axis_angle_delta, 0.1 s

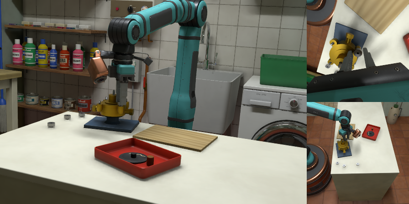R 548 38 102, 0 0 -100, 57 82 0, 30. Camera 1495 763 351, -83 -52 -21, -54 84 6

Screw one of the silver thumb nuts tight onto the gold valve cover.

position: 0.0 0.1 0.0; rotation: 0.00 0.00 1.00 32.5
